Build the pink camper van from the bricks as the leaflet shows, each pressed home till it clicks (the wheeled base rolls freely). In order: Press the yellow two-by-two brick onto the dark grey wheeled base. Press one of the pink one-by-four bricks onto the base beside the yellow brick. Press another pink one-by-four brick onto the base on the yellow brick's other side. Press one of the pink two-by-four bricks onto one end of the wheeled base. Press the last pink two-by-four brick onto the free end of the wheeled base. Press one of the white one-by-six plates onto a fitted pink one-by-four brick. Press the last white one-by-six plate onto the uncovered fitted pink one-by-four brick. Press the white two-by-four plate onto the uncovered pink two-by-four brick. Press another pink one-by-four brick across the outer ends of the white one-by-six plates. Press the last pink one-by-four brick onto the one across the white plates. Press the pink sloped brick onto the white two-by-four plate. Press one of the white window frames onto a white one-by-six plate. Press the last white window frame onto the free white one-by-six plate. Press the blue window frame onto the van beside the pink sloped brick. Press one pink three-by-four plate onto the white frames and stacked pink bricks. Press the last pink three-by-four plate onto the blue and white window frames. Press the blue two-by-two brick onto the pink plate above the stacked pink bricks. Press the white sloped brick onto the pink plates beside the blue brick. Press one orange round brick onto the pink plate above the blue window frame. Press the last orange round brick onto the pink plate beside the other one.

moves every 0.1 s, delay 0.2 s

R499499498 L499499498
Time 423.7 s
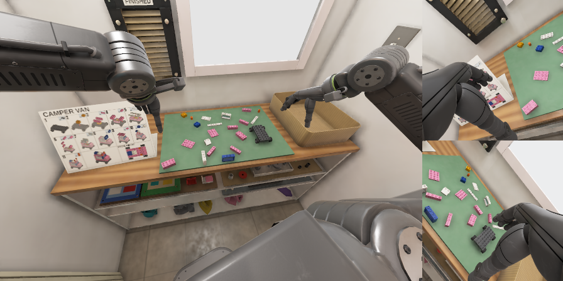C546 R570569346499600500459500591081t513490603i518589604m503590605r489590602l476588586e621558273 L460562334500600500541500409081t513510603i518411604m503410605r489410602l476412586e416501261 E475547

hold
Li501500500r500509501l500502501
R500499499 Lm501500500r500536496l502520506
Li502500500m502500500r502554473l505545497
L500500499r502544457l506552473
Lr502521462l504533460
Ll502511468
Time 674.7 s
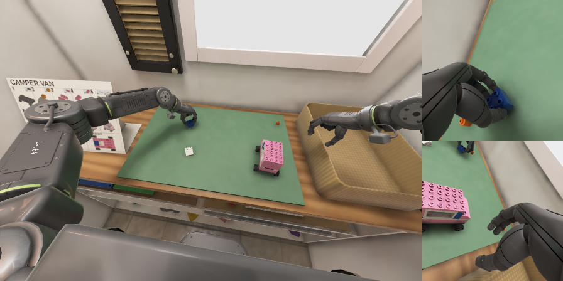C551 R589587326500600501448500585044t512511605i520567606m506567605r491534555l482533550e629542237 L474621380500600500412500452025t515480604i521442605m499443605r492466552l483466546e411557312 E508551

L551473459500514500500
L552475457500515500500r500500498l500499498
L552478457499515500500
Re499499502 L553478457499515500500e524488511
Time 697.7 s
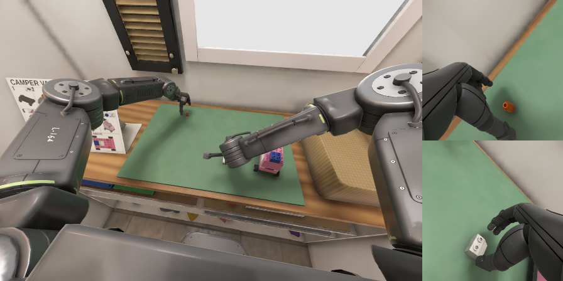C551 R516620328500600500515500599044t512511605i520567606m506567605r491534555l482533550e577535301 L467617401500600500460500408048t513503604i513422607m505464563r492466556l482467550e423549318 E508551

R500511499t501509499i500496499m499496499r500500499l500500499 Lt500487500i500511500
R501506499t500504500i500496500m500496500r500499500l500500501 Lt500488500i500513500
Rt500504500i500495500m500495500 Lt500499500i500502500
Rt499503500i500496500m500496500r500500501 Lt500493499i500507499m500500498r500500499l500500499
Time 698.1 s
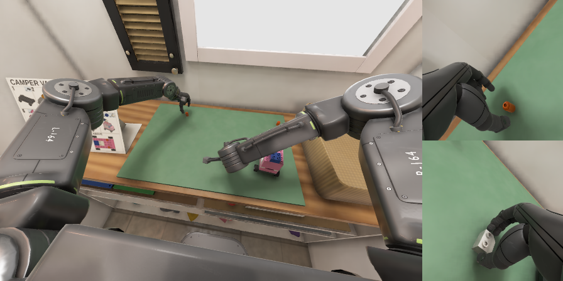C551 R516625328501600500515500599035t513517604i520564605m505564605r491534555l482533549e576539302 L467617401500600500460500408027t513488605i513434605m505464563r492466556l482467550e423549318 E508551

R500500499t500504500i500495500m500495500 Lt500499500i500503500m500500499r499500500l500499500
Rt500499500i500495500m500495500 Lt500497500l500500501
Rt501507498i500497499m500497499r500500499l500500499 Lt500498500i500502500l500500501
Rt501516496i499494498m500494498r500500497l500500498 Lt501489498i501511498m500500499r500500498l500500499
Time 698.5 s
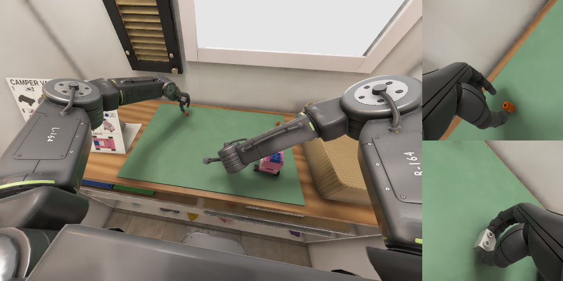C551 R516626328501600500515500599029t513518605i520560606m505560606r491534556l482533550e576540302 L467617401500600500460500408019t513483604i513440605m505464562r491466555l482467550e423549318 E508551

R500498499t502523493i499492498m499492497l501500498 Lt500499500i500501500m500500501r501500500l501500500
R501490499i499491498l501500498e500491499 Lt500492499i500507499m501500500r501500499l500500499
R502480499500499500500i499489498m499490497r500500498l501501498e505483496 Lt499504501i499494501m500500501r500500501l500500501
R507467498500493500500i499489497r500500498e515473490
R515458498500486500500m500490496r500500498l500500498e529467481 Li499495501
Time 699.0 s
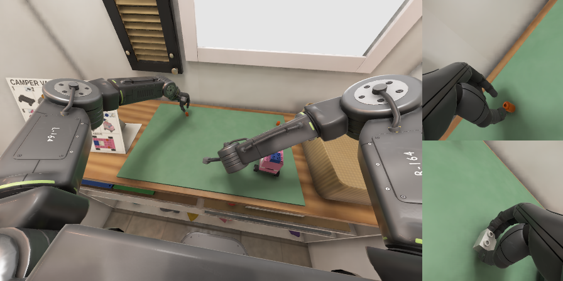C551 R516625328501600500515500599026t513521604i520560605m505560605r491534553l482533548e576539302 L467617401500600500460500408011t513478604i514445605m505464562r492466555l482467550e423549318 E508551

R525454497500476500500e547462469
R534455497500467500500r500500498l500500498
R539459496499462500500e567479448
R540463496499460500500e568495444
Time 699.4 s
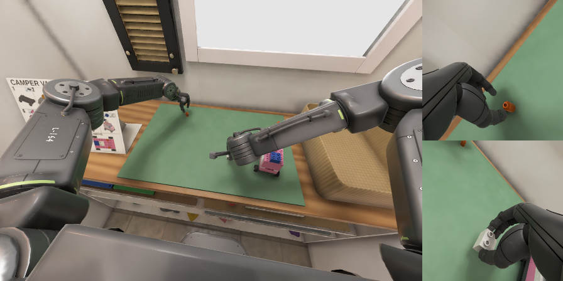C551 R520613328501600500501500600026t513520604i520559605m505559605r492534551l482533546e584529296 L467617401501600500460500408016t512481604i513441606m505464562r491466555l482467550e424549318 E508551

R540467496499459500500r500501498l500501498e561507444
R540470497500459501500e551513447 L501499499
R540473498500459501500e540513453
R540475499501459501500
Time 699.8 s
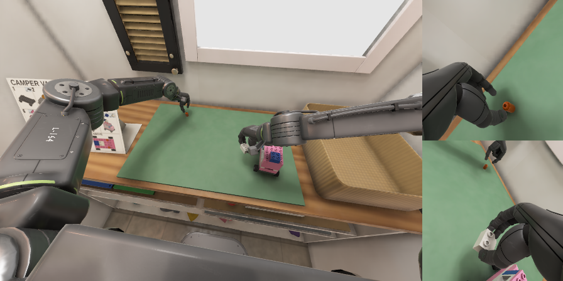C551 R533600327501600499456501590026t513520604i520559605m505559605r492534549l482534544e606524278 L467617401500600500460500408016t512481604i513441606m505464562r491466555l482467550e423549318 E508551

R540479498500459501500r500501499l500501499
R538484497500460501500
R532497497499465501500
R525510497499473501500
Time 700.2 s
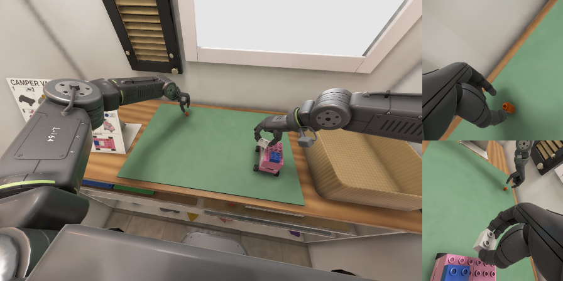C551 R547591326501600501420501560026t513520604i520559605m505559605r492535548l482534543e619530263 L467617402500600500460500408016t512481604i513441606m505464562r491466555l482467550e423549318 E508551

R515521498499483500500
R507524498 L499499498500501500500
R502517499
hold
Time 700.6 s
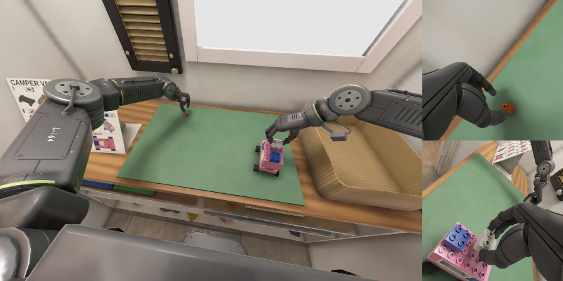C551 R557593326500600500404500529026t513520604i520559605m505559605r492535547l482535542e621537261 L467617402500600500460500408016t512481604i513441606m505464562r491466555l482467550e423549318 E508551

hold
L500499499
hold
hold
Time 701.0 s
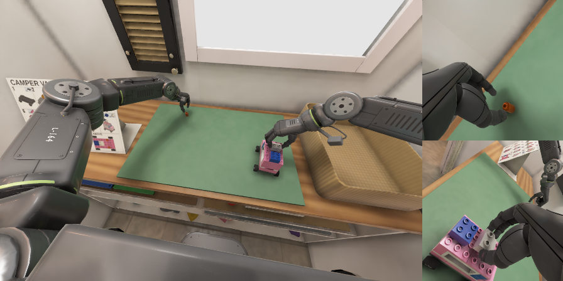C551 R557597326500600500404500527026t513520604i520559605m505559605r492535547l482535542e622539262 L467617401500600500459500409016t512481604i513441606m505464562r491466555l482467550e423549318 E508551

hold
hold
R498500499 L499499499
Re498497503
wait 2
L499499498
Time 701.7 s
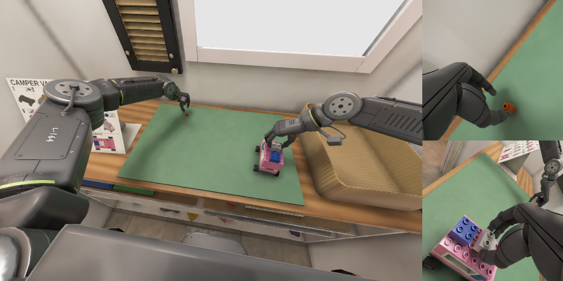C551 R557597326500600500404500527026t513520604i520559605m505559605r492535547l482535542e621539262 L467617402500600500459500409016t512481604i513441606m505464562r491466555l482467550e423549318 E508551

hold
hold
R500499495500500501500
R500500493501501502500
R500501492t501520494r500501500
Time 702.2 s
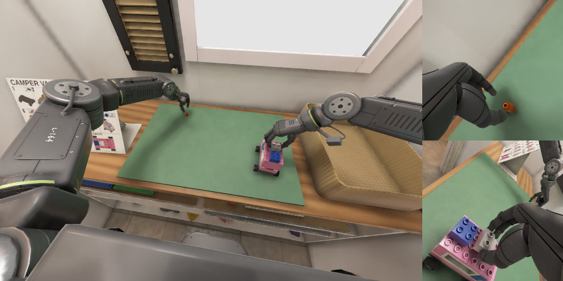C551 R557597326500600500404500527026t513520604i520559605m505559605r492535547l482535542e621538262 L467617402500600500459500409016t512481604i513441606m505464562r491466555l482467550e423549318 E508551

R499503494
R499503497
R499504498
R499504499
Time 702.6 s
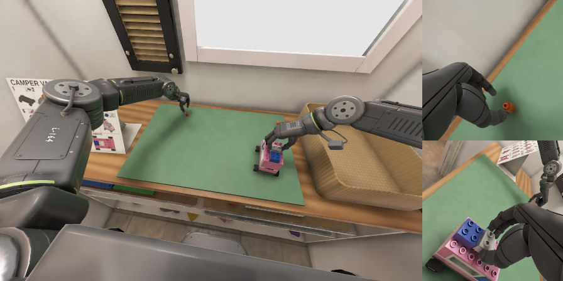C551 R557598324499600501404498528026t513520604i520559605m505559605r492536547l482535542e622539260 L467617402500600500459500409016t512481604i513441606m505464562r491466555l482467550e423549318 E508551

R500504498
hold
hold
hold
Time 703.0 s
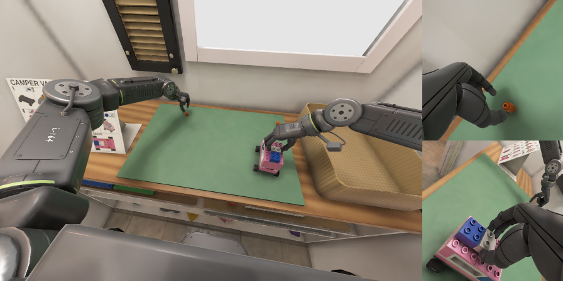C551 R557599323499600501404498528026t513520604i520559605m505559605r492536547l482535542e622539260 L467617402500600500459500409016t512481604i513441606m505464562r491466555l482467550e423549318 E508551

hold
hold
Rt502528490i498485496m500486495
R500501499t503530488i498484495m500485494
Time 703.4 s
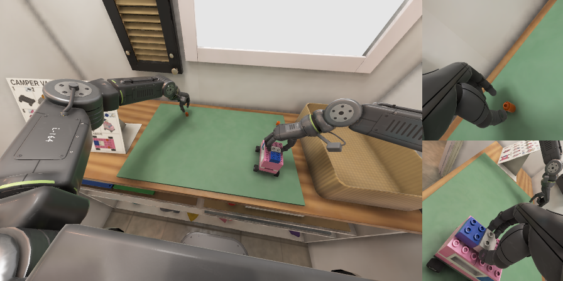C551 R557599323499600501404498528026t513520604i520559605m505559605r492536547l482535542e622540260 L467617402500600500459500409016t512481604i513441606m505464562r491466555l482467550e423549318 E508551

R499505499t503531488i498483495
R499509499i499483495
R500512499
R500514500
R500513500499499500500t504532487
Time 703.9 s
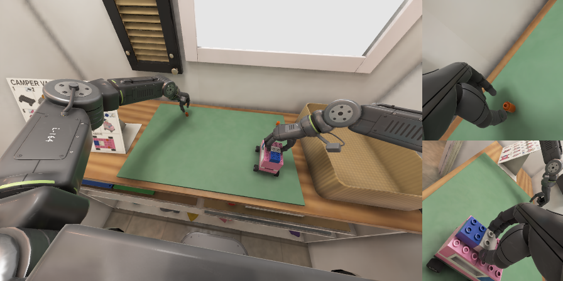C551 R557600324499600501404498528025t512520604i519558605m506559604r492536547l482535542e622540260 L467617402500600500459500409016t512481604i513441606m505464562r491466555l482467550e423549318 E508551

hold
hold
hold
R500512499
